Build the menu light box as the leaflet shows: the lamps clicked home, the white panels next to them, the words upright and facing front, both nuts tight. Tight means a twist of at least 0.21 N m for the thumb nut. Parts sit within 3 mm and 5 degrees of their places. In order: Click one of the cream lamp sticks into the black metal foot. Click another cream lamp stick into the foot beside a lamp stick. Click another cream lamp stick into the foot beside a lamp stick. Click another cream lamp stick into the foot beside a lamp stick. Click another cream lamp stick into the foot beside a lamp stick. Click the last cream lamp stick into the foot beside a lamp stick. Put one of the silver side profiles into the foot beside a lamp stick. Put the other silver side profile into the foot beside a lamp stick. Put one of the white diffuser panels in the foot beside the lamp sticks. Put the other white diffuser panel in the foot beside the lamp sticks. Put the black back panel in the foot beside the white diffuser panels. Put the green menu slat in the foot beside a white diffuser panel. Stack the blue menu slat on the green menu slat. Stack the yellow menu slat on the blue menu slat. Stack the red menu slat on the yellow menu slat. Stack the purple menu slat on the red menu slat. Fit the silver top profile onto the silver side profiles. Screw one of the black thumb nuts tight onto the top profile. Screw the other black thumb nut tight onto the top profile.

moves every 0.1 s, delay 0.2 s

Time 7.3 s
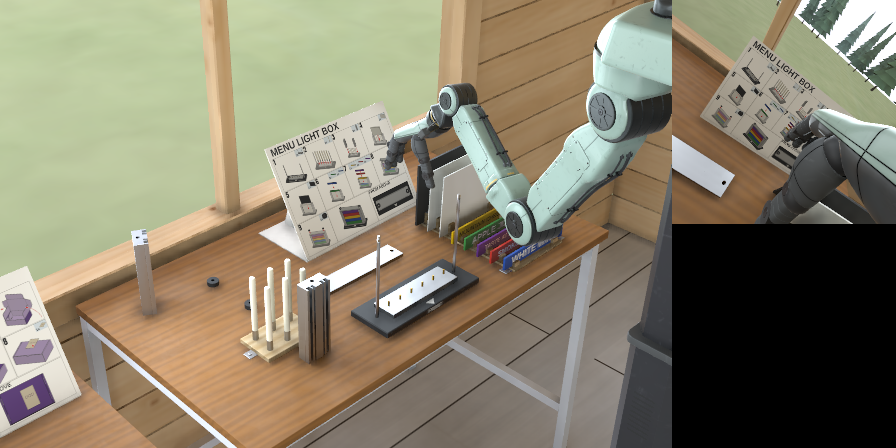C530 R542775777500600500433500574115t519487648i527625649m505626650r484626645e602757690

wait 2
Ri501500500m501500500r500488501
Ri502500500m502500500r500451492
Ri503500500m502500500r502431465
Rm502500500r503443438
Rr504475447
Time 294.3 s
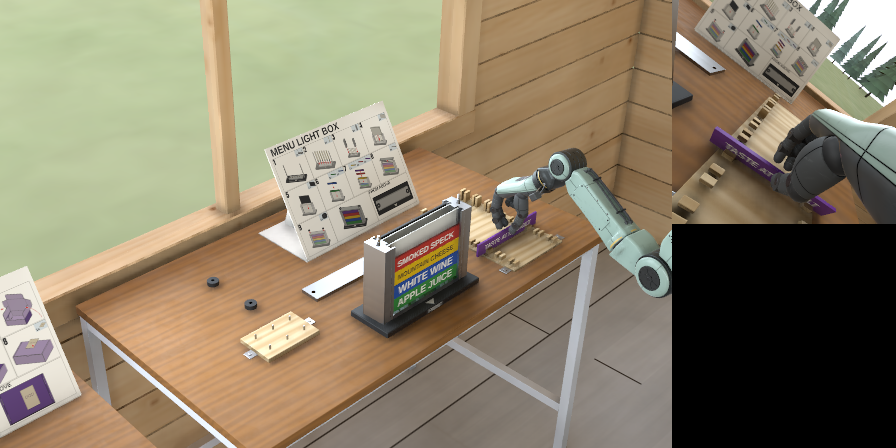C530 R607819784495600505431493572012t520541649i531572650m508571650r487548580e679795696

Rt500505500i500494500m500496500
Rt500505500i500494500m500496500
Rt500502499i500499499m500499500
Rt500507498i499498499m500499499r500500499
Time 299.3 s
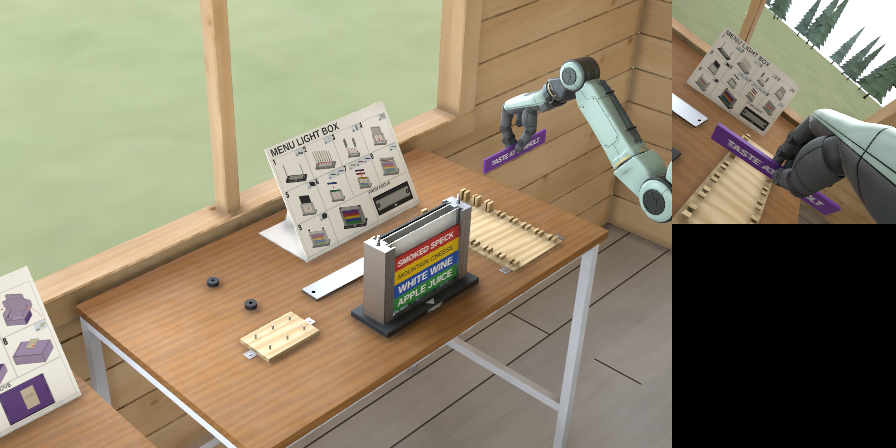C530 R605759782494600505431492572001t520546648i530566650m508566650r487551567e674749700

B532500503
B539500504
B546500505
B551500505
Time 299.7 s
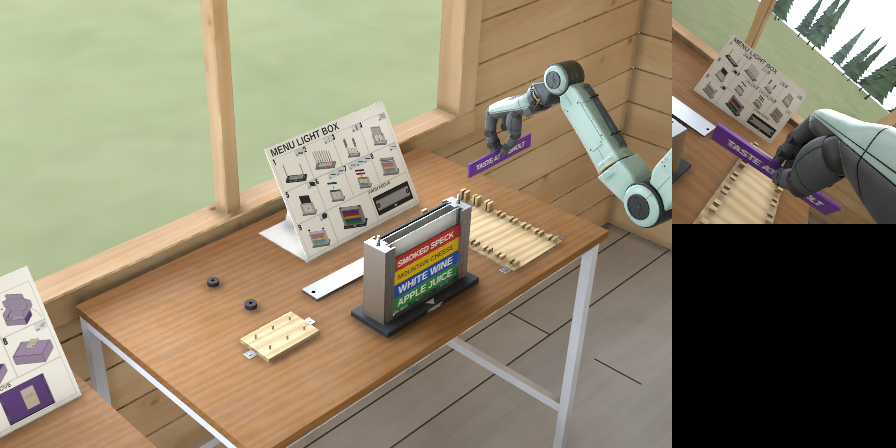C530 R590759774494600505430493571001t520546648i530566650m508566650r487551567e661749694

B555500505
R499500499 B558500506
B560500506
B561501506
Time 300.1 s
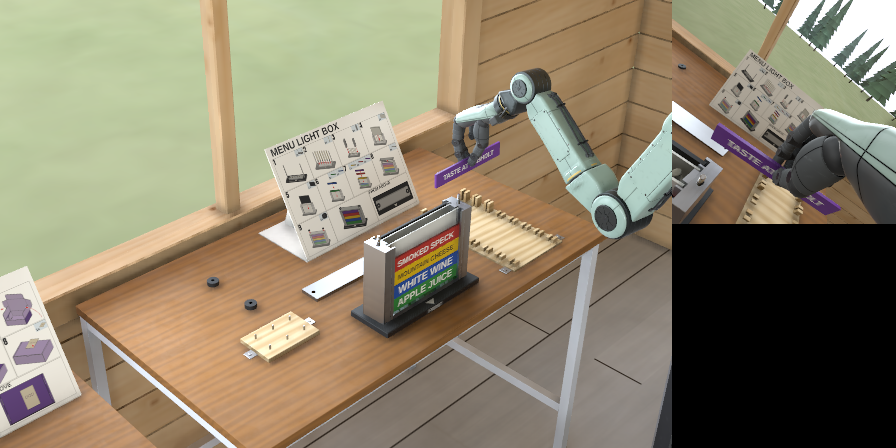C530 R569759762494600505429493571001t520546648i530566650m508566650r487551567e640749682

B562501506
B562500505
B559500504
B556500506
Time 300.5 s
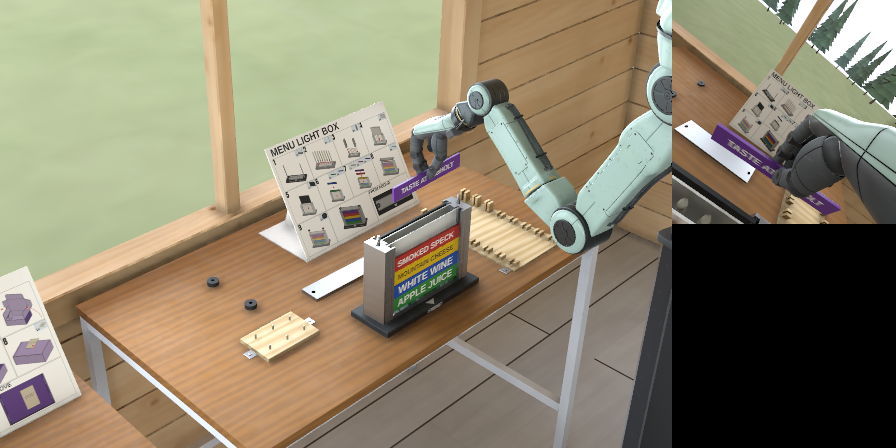C530 R544759747494600505428493569001t520546648i530566650m508566650r487551567e616749667

B552500505
B547500505
B542500504
B535500504
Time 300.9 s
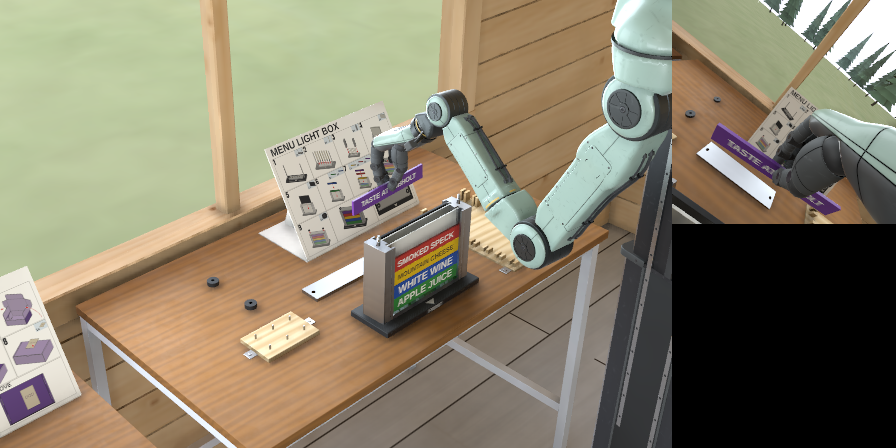C530 R522759733494600505427493568001t520546648i530566650m508566650r487551567e595749655

B528500503
B521500502
B513500501
hold
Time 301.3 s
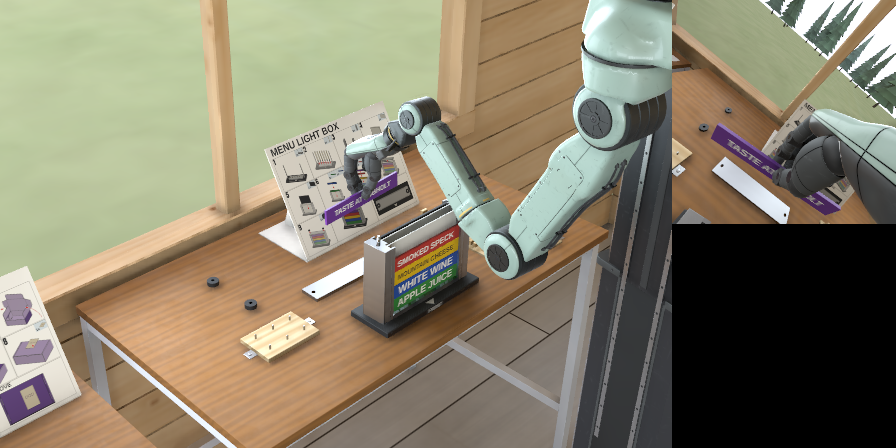C530 R509759725494600505427493567001t520546648i530566650m508566650r487551567e584749648

hold
hold
hold
hold
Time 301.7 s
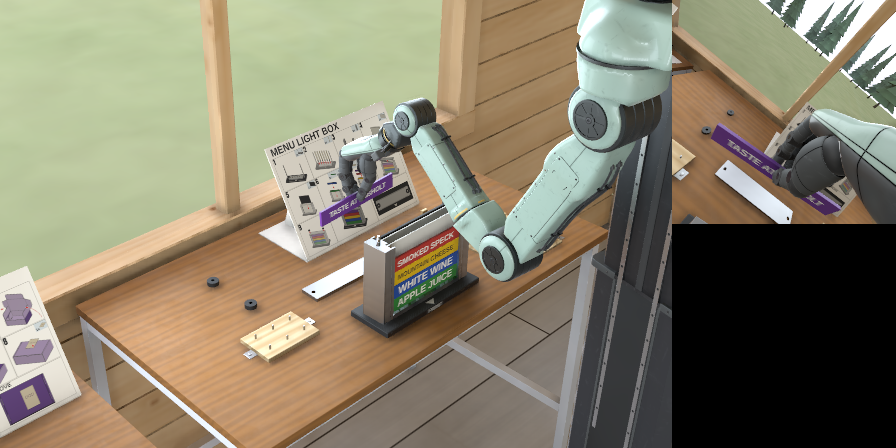C530 R509759725494600505427493567001t520546648i530566650m508566650r487551567e583749647

hold
R508498498
R518495496
R528491493500501501500
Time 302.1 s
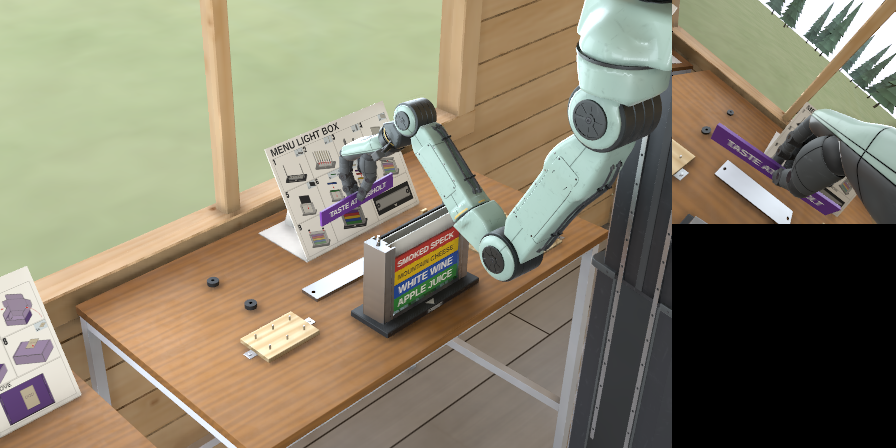C530 R511759724494600505427493567001t520546648i530566650m508566650r487551567e584749647

R536488491501502501500
R544489490501502501500
R548493489501502501500
R548500487500503501500
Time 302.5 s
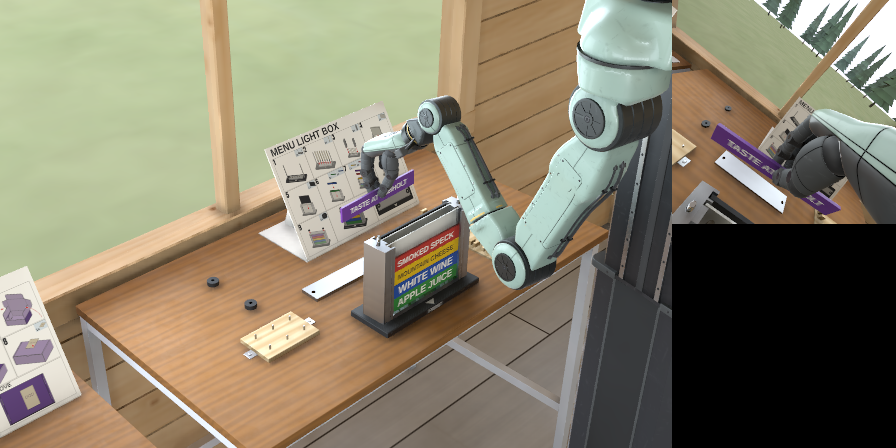C530 R526755721492600506428490569001t520546648i530566650m508566650r487551567e591753642

R545507486
R536515488500502500500
R524522491
R512523495
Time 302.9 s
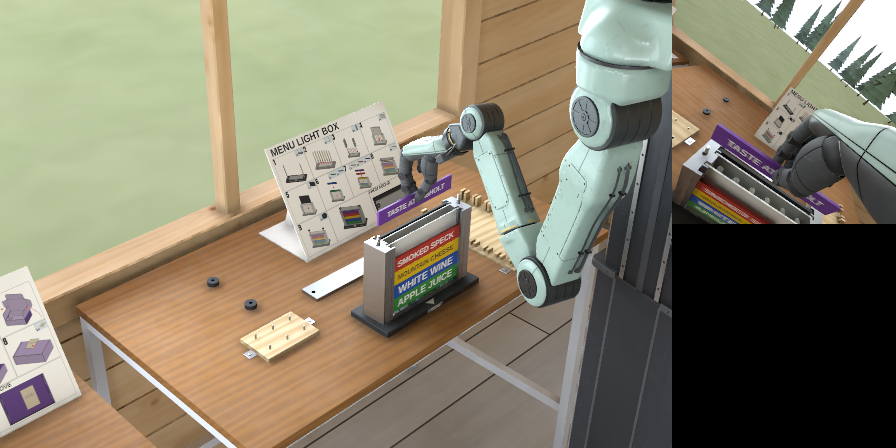C530 R546759715491599508431488572001t519546648i530566650m508566650r487551567e602757632

R504519498
R501511500t502512496i499493497r500501500
hold
hold
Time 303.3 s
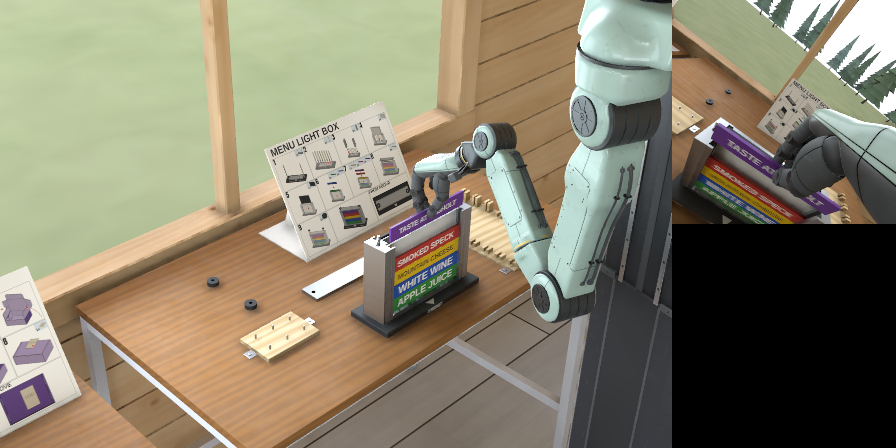C530 R548765714491599507431489572001t520546649i530566650m508566650r487551567e605759625

hold
R500501500501501499500
R500503501
R500504501501501499500
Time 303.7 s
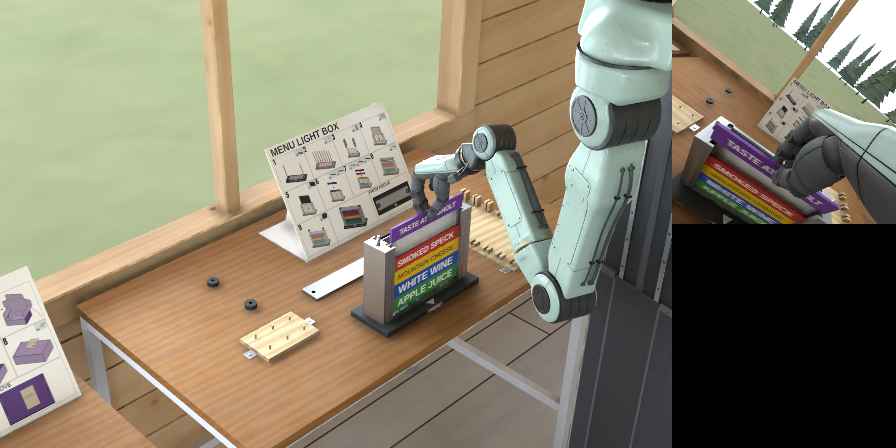C530 R548765714492599508432489572001t520545649i531566650m508566650r487552567e605759625

R501504501
R500505500
R500507500
R500508500
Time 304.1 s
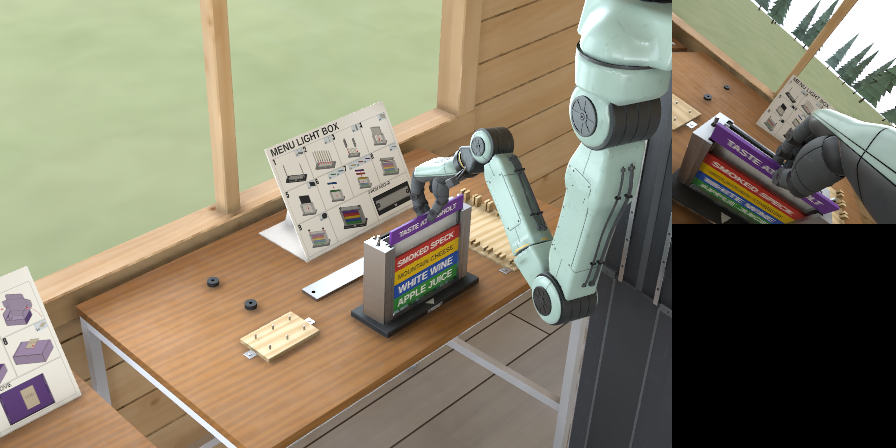C530 R548768715493599509432489573001t520545649i531566650m508566650r487552567e605759624

R500508499
hold
R500501500
hold
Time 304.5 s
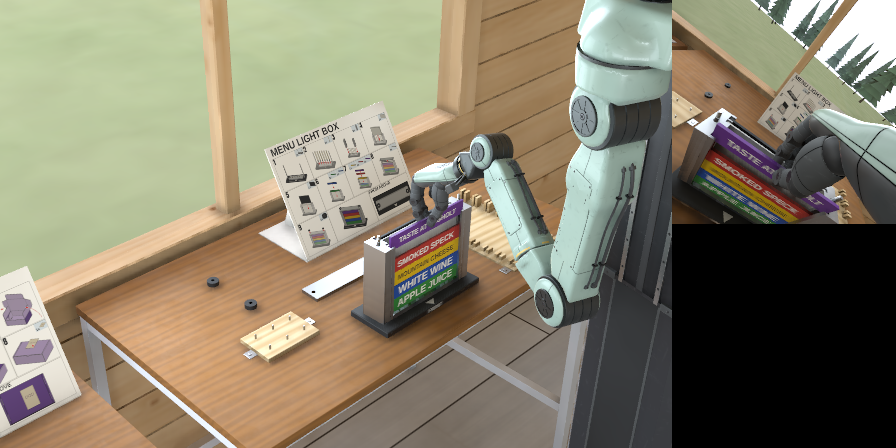C530 R548771714493599509432489573001t520545649i531566650m508566650r487552567e606759622

hold
R500502500504500504500t501509497i499495498
R500504500509500508500t500503499i500498499m500498499
R501505499512500511500t500501500i500501500m500501500
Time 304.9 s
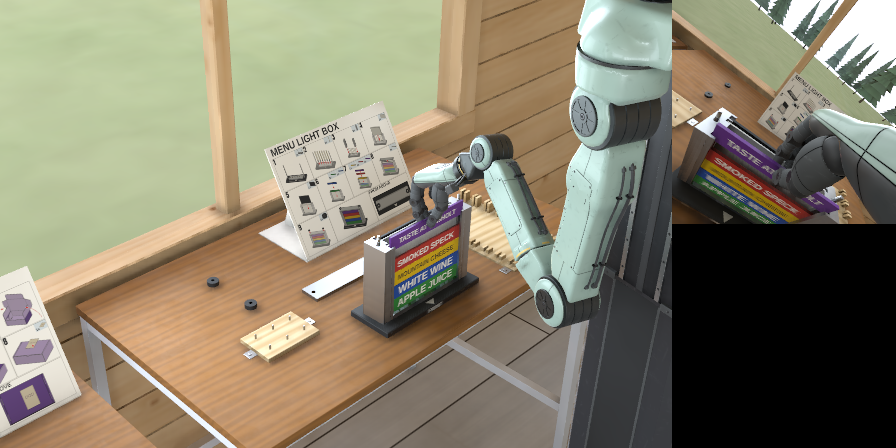C530 R548771715491599511432486572002t520545649i531565650m508566649r487552567e607759620

R501506498514500513500t500501500
R500506498515500513500t500500499i500501500m500501500
R500506499514499513500t501501499i500501500m500502500
R500505499514499514500t501500499i500503500m500503500
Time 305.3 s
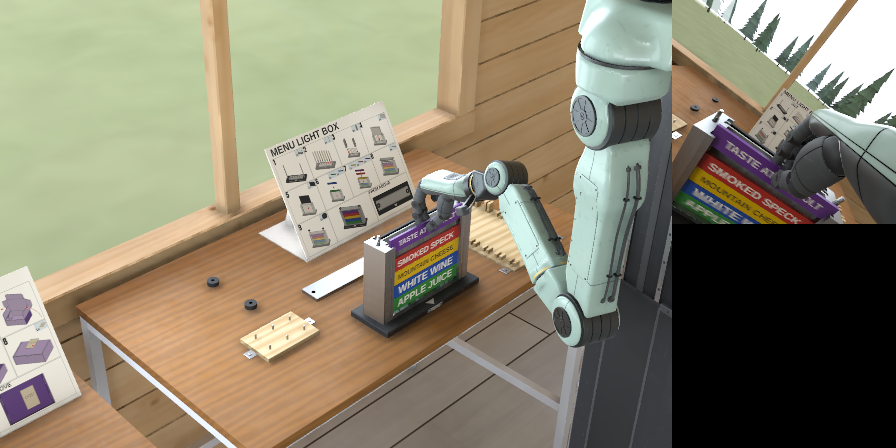C530 R548773715474592530437460567007t519541649i531567650m508567650r487552567e613760605

R501504499514500514500t501499499i500505500m500504500
R501504499512500511500i500504500
R501504499510500509500t502502499m500502500
R501503499509500509500
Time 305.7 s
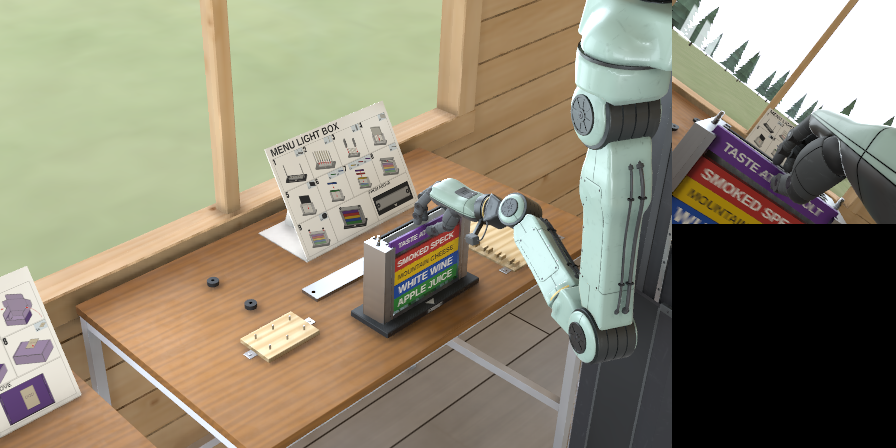C530 R548773714458578546446437556015t519537649i531571650m508571650r487552567e616758593

R501504499508500508500t502504499
R500503499508500508500t502504500
R500503499508500507500
R500504500507500507500
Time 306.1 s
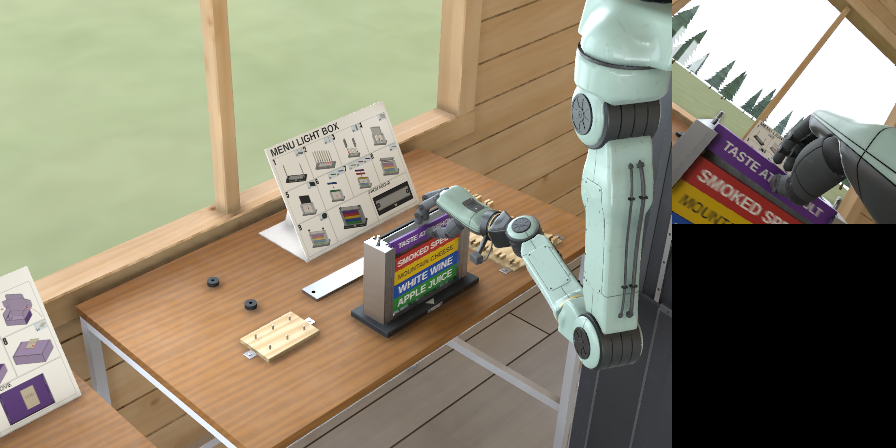C530 R548774714449566555455425548015t519538648i531572650m508572650r487552567e617757588

R499504500507499507500t501503500
R499504500507499507500
R499504501508500507500
R499504501507500507500
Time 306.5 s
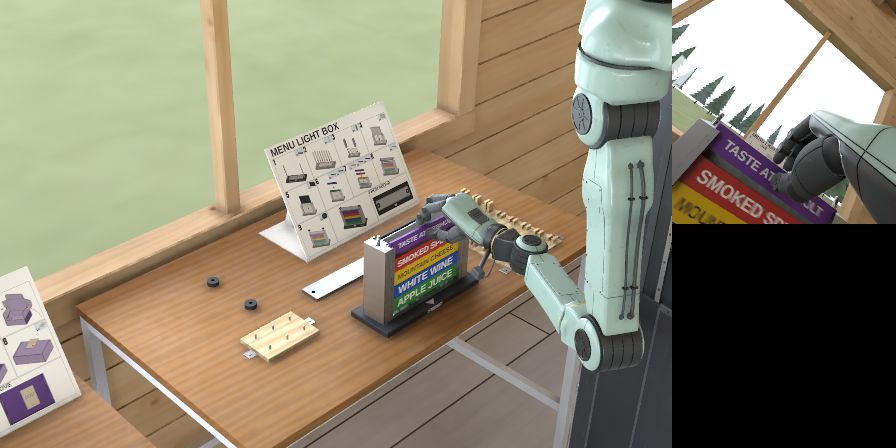C530 R549775713443554561462416539013t519540649i531572650m508572650r487552567e617757587

R498506502
R497506503
hold
hold
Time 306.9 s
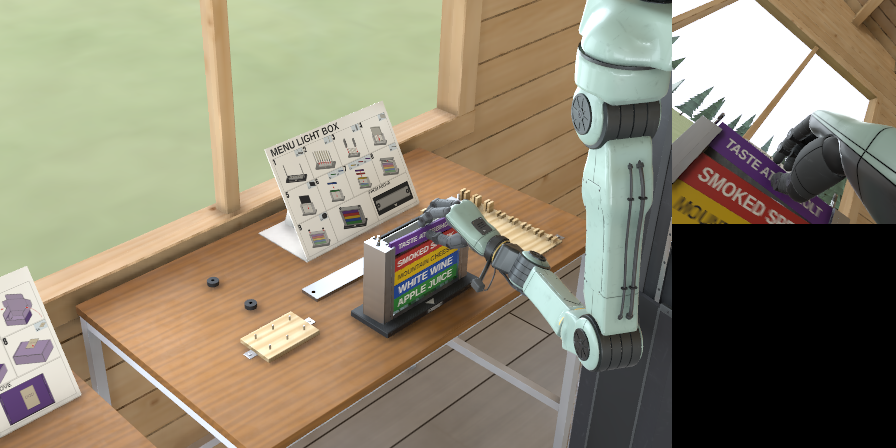C530 R550776713440547564468412534012t520541649i531572650m508572650r487552567e616757588

hold
R498501502t501500499r500500501
R500500500t501496499i500504500m500504500r500498506
R503496496t501491500i500508500m500508500r500497508
R506491492t500487500i500511500m500510500r500497508
R507485491499499499500t499488500i500511500m500511500r500499506
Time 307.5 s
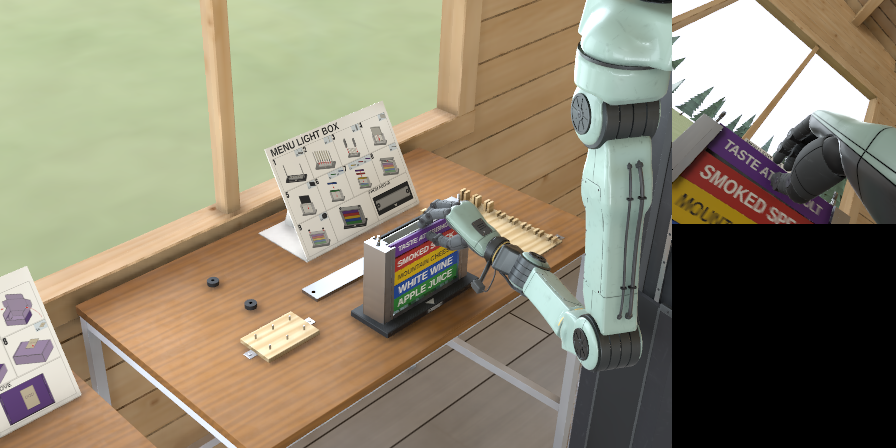C530 R550776712440547564467412534020t521537648i531576650m508576650r487549573e616757587

R506480493496499497500t499489500i500511500m500511500r500500504
R500479500495500495500t499490500i500511500m500511500
R494480506495500495500t500489501i500511500m500511500
R491480508495500495500i500508500m500508500
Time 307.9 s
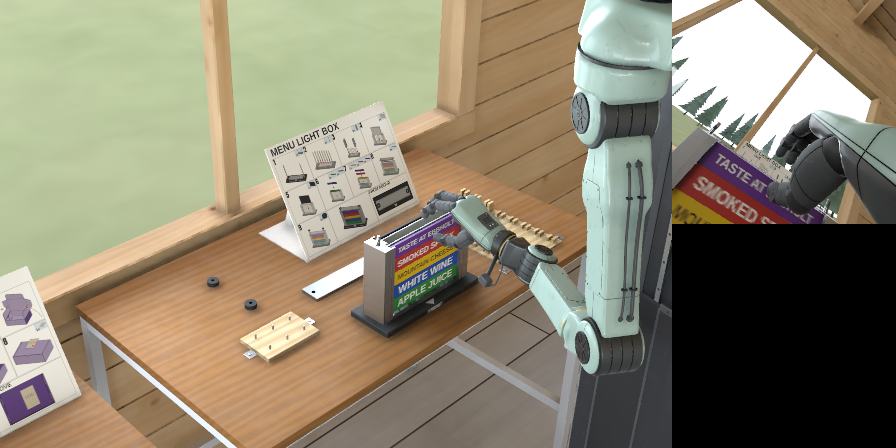C530 R552769709441551562464414537046t520524648i531588650m508589650r487548579e616756583

R492481508495500495500t500495500m500505500
R491483509495500495500t500498500
R488487511495500495500
R486489513495501495500
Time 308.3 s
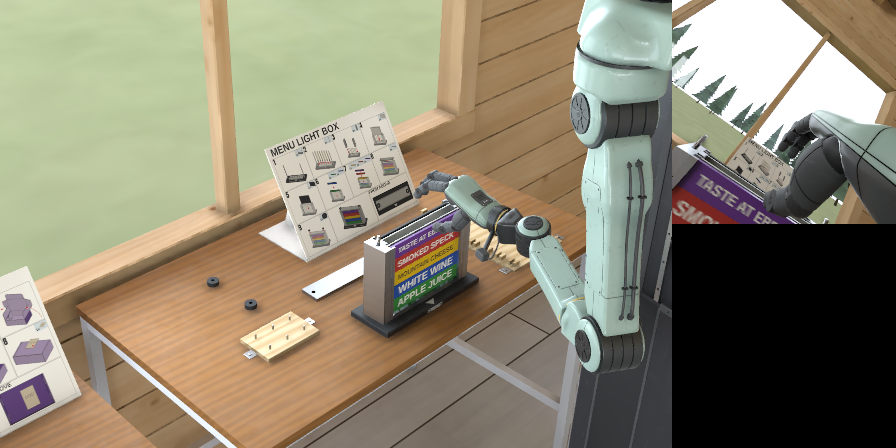C530 R549761713445561558458420543065t519514649i531598650m508598650r487548579e617757588

R485490514494501495500
R484492515494500494500
R480495520492500493500
R475500524490500491500
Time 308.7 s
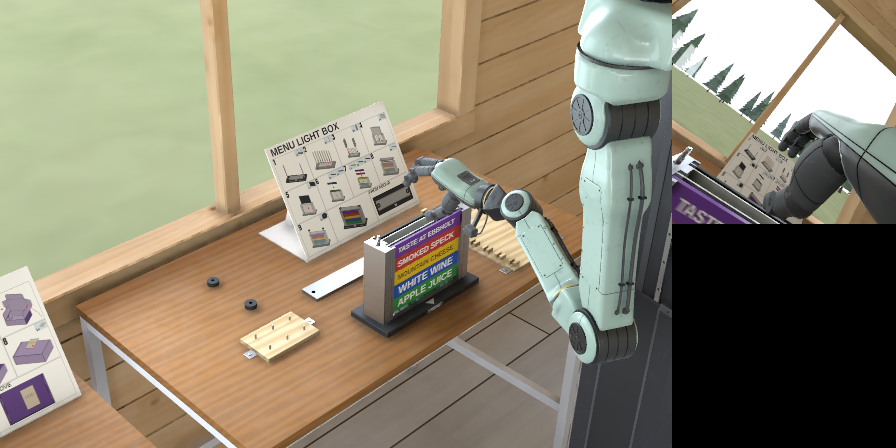C530 R542757719452571552451429551066t519513649i531598650m508599650r487548579e615759599

R471506527489501489500
R468514530488501488500
R467521530487501488500
R468528527487501488500
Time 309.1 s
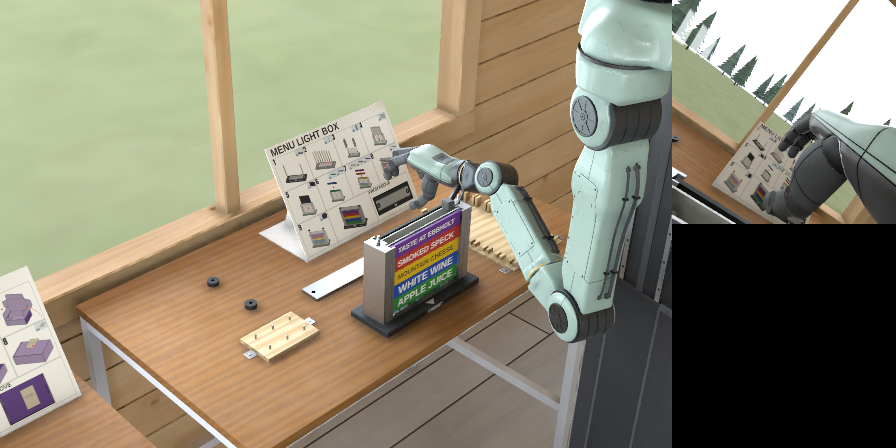C530 R532759729462583541443444560066t519513649i531598650m508599650r487548579e606759621

R470534524487500488500
R472539521488500489500
R475541517489500489500
R479542514489500490500
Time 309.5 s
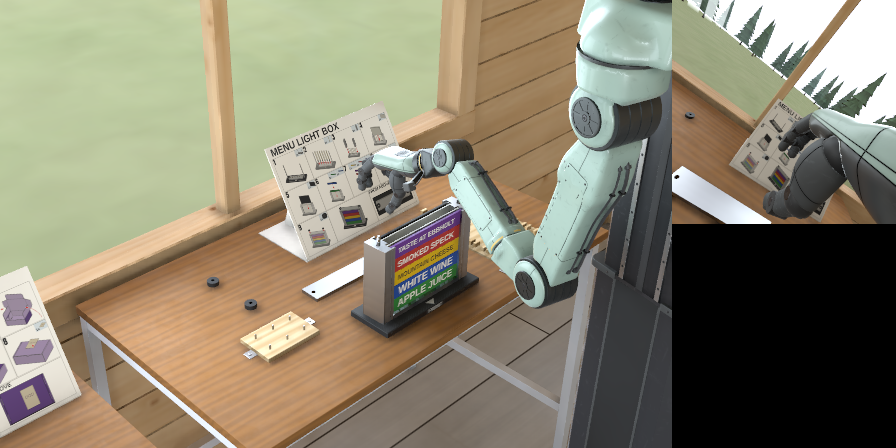C530 R518773740479595523435469570066t519513649i531598650m508599650r487548579e593754641

R482543510490500491500
R486544507491500491500
R489545504492499492500
R492545503493499494500
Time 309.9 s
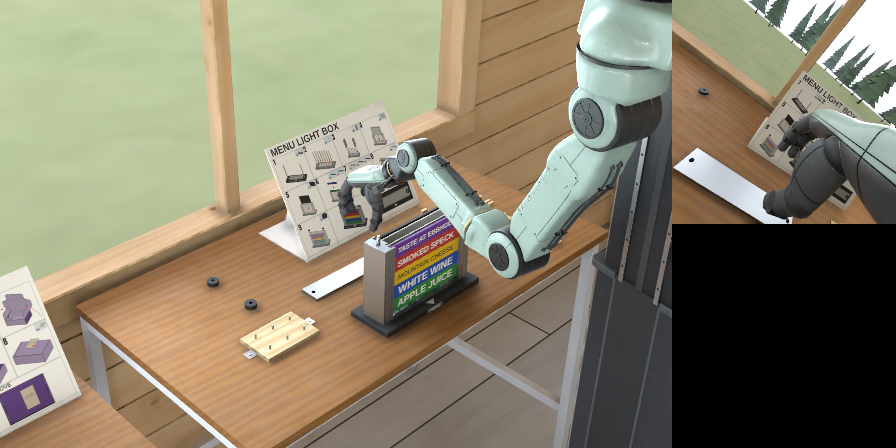C530 R510792745494600506433491573066t519513649i531598650m508599650r487548579e583747653

R495543501495500496500
R498534500497500498500
R500523498499500499500
R501511499
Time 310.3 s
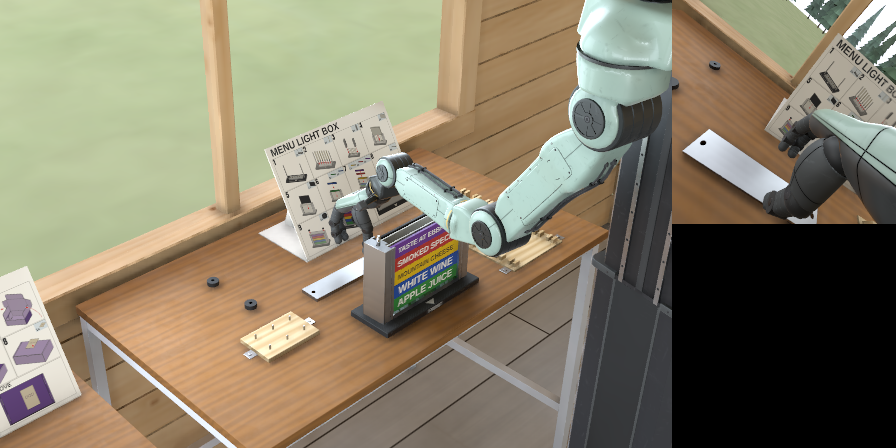C530 R507811746504600496432505573066t519513649i531598650m508599650r487548579e577741660

hold
R501501499
hold
hold
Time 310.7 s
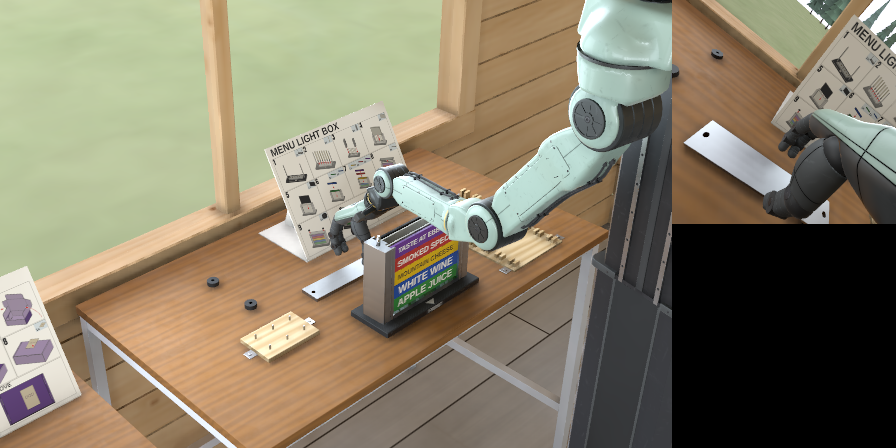C530 R507815746504600496432506573066t519513649i531598650m508599650r487548579e577741660

hold
hold
R499500500
hold
hold
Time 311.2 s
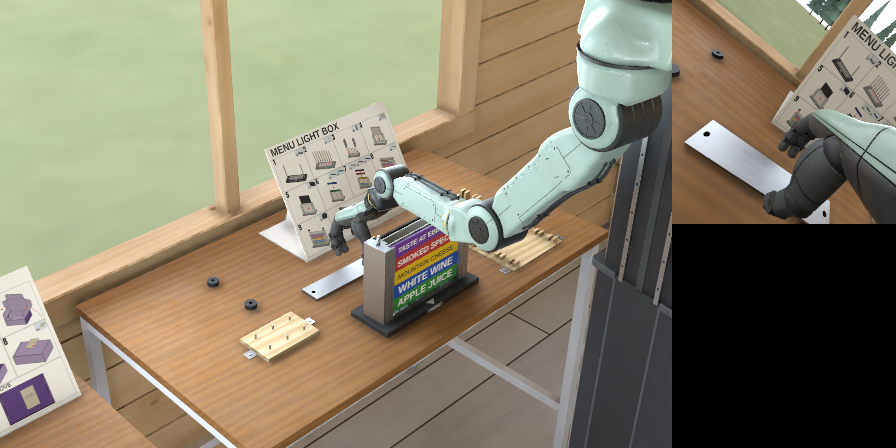C530 R507815746504600496432506573066t519513649i531598650m508599650r487548579e577741660

hold
R501509499
R502517500
R502520500
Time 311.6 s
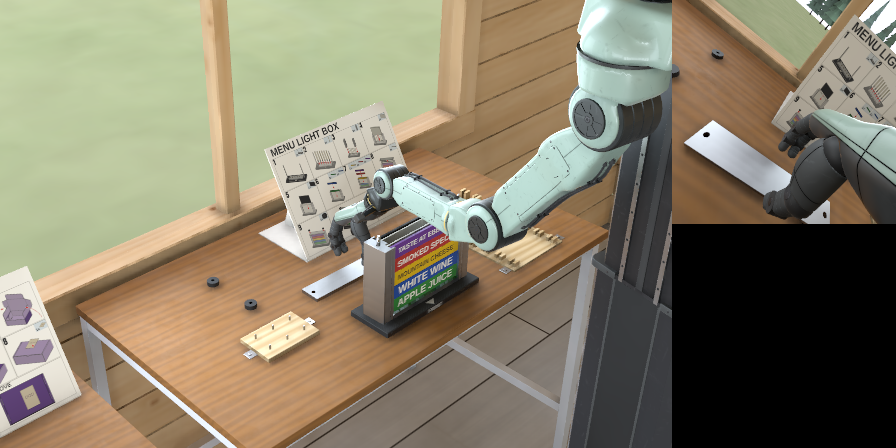C530 R507816746504600496432506573066t519513649i531598650m508599650r487548579e577740660

R500518501
R500511500
hold
hold
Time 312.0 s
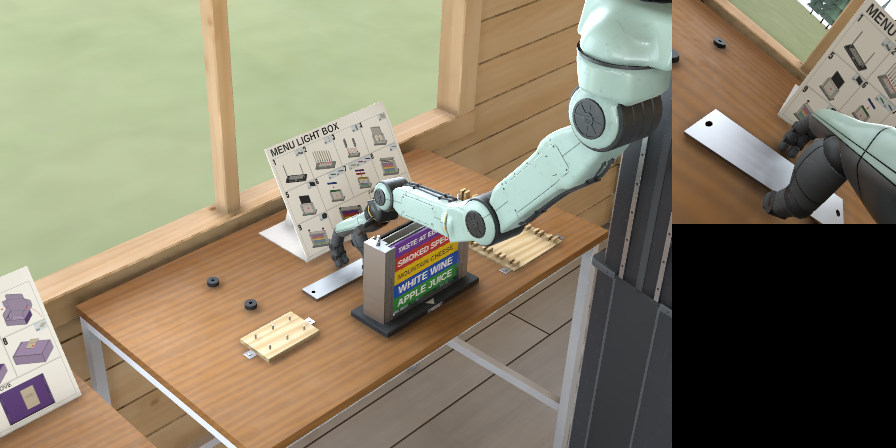C530 R507824746504600496432506573066t519513649i531598650m508599650r487548579e576739662

hold
R500502500t500502500i500498500m500498500
R500505500t500506500i500495500m500495500
Ri500495500
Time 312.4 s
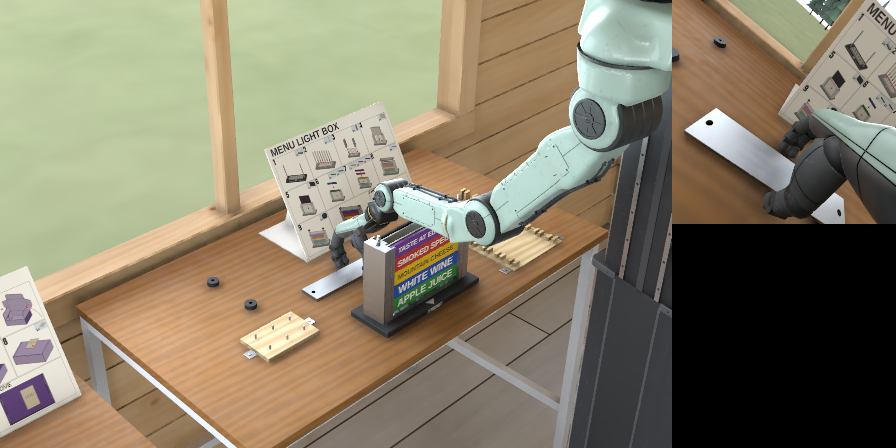C530 R507824746504600496432506573065t519514649i531598650m508598650r487548579e576739662

Rt500505500i500495500m500495500
R501502499t500504500i500495500m500495500
Rt500504500i500495500m500495500
Rt500499500i500495500m500495500
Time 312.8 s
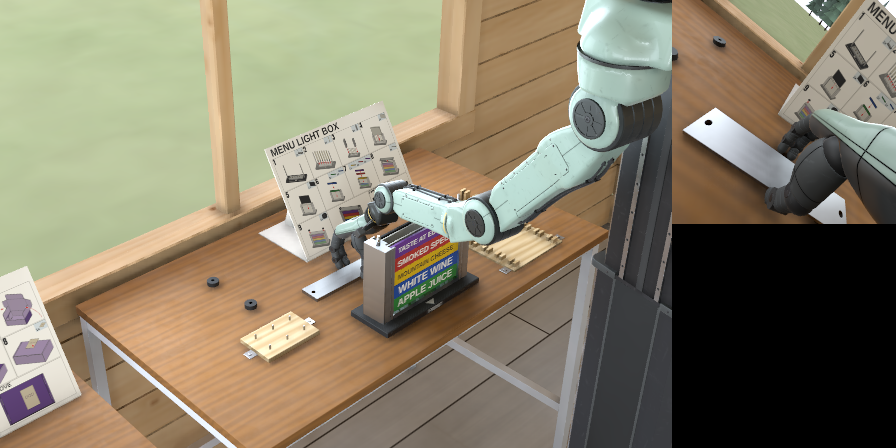C530 R507825746503600496432505573054t520520649i531593650m508592650r487548579e575738663

Ri500495500m500501500
Rt500507499i499498500m500498499
Rt501522496i499493499m500492498r500500497
Rt503534492i498486497m499485496r500500496
Rt502526495i499488498m499488497
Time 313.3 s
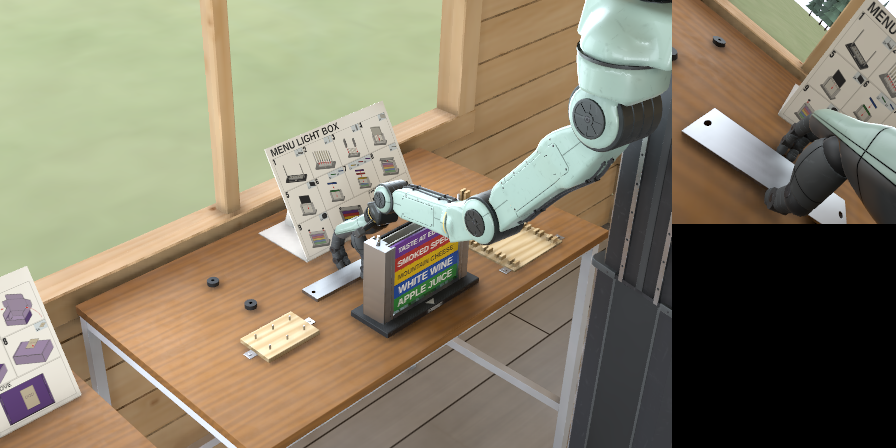C530 R507825746503600496432505573051t519520649i531590650m508590649r487548579e575738663

Rt502518496i499489498m500488497r500500497
Rt502519495i499489498r500500497
Rt502521495i499488498r500500497
Rt502522495m499488497r500501497
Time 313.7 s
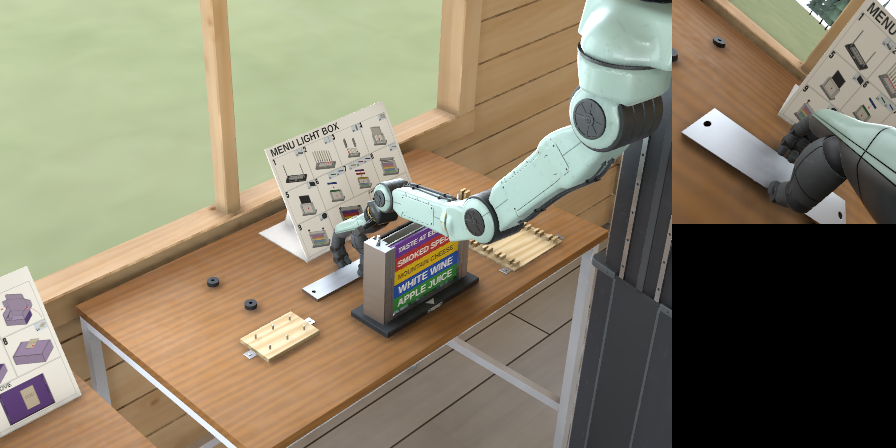C530 R507824747504600496432506573040t520528648i530587650m508587649r487548574e575738663

Rt502523494
Rt502525493i499488497r500501498
Ri499487497m500487496r500501498
R501501498
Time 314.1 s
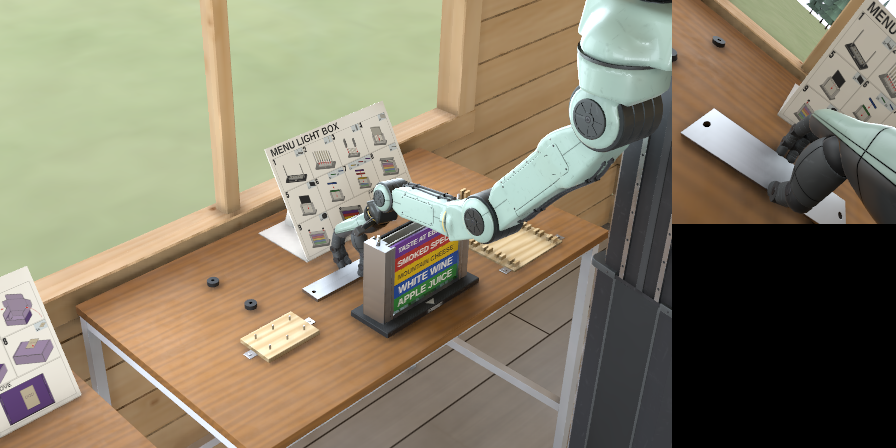C530 R507824747504600496432506574040t520528648i531587650m508587649r487550570e575738663

R502498498t503527492i498486497m499486496r500501499
R501495499t503529491
R500491500t504533490i498484497m499483496r500501499
R500485500t504534489m500483495
R501481499t504536488i499484496
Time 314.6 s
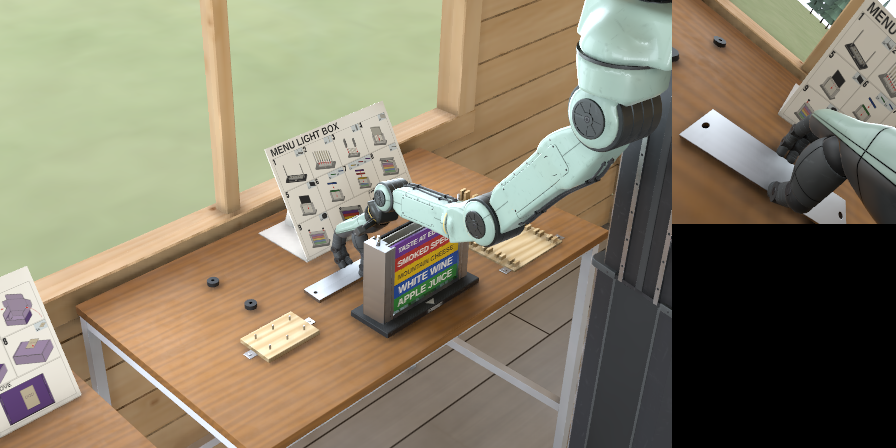C530 R507823746504600496432506573040t519527648i530586649m508586649r487551569e576739661

R504472497t504535489m499484495r500500499
R508464494
R511457492499500500500
R513453490498499499500
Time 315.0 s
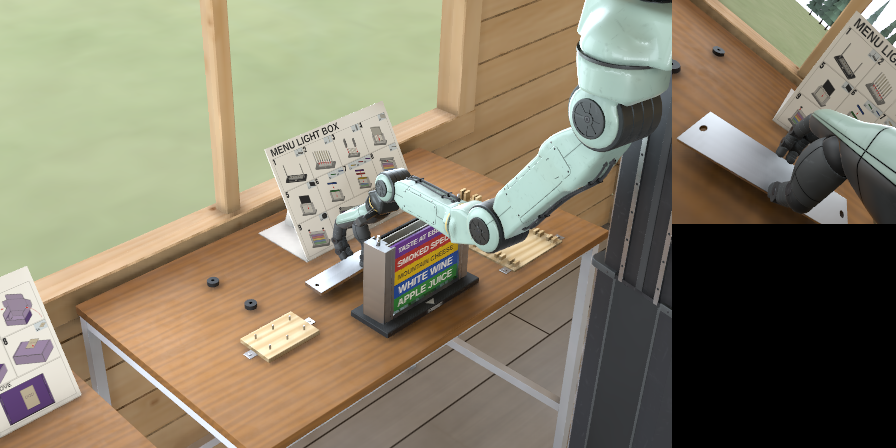C530 R509813745504600496432505573039t518526649i531584649m508585649r487551568e579743657

R513449491498499499500
R512447493498500499500
R512446494497500499500t506536488i498486497
R513447493497499499500
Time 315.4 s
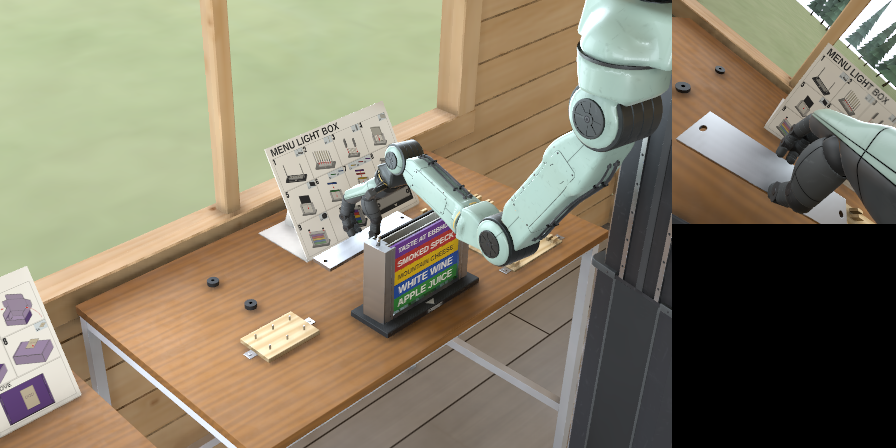C530 R514792741504600495432506573039t518526649i531584649m508585649r487551567e583746654

R517449490497499498500
R522451486
R528457481497500499500
R533465476497500499500t506537487
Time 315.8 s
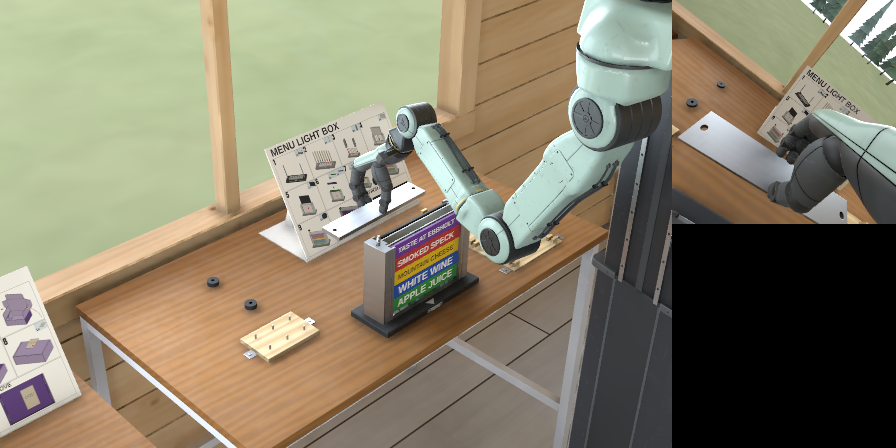C530 R522767736505600493431509572039t519526649i531584650m508585649r487551567e584745656

R534476473
R533485474498500498500
R527493478t505536488
R520499483498500499500
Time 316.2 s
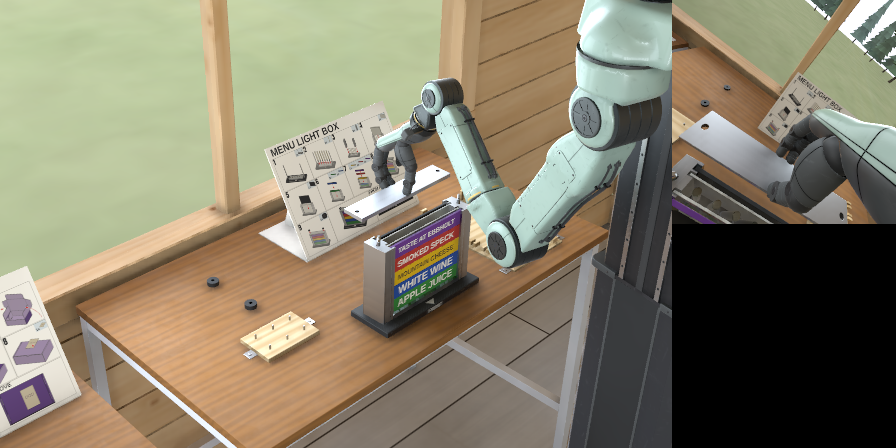C530 R537756725506599491432511572039t520526649i531585650m508585649r487551567e589749652

R512506490
R505511496t505537487m499485495
R501514500
R500515500499500499500
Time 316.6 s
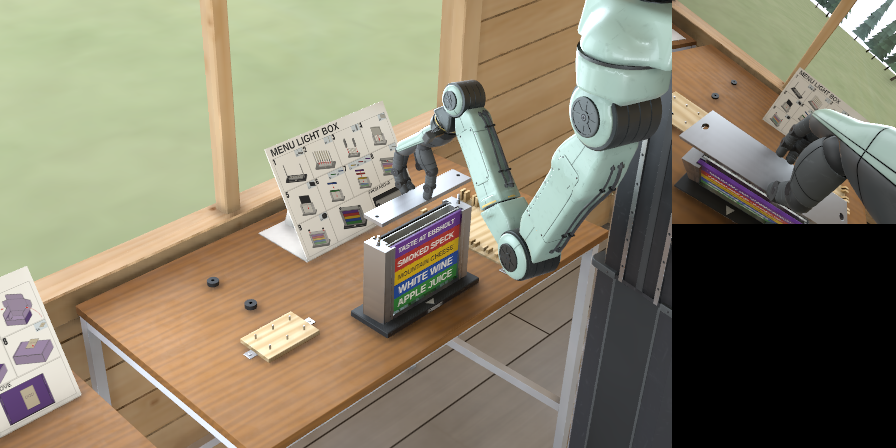C530 R542757720506599490432512572039t520526649i531585650m508585649r487551567e593751648

R501510500
hold
R500499500
hold
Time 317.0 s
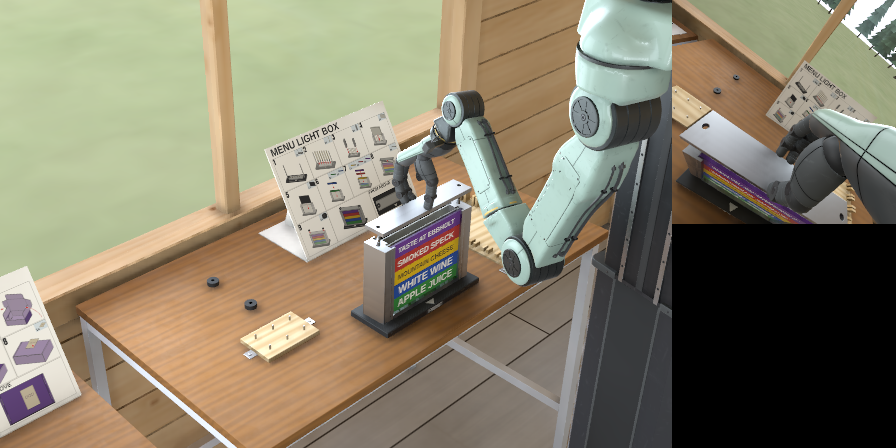C530 R543762720507599489432513572039t520526649i531585650m508585649r487551567e594752646

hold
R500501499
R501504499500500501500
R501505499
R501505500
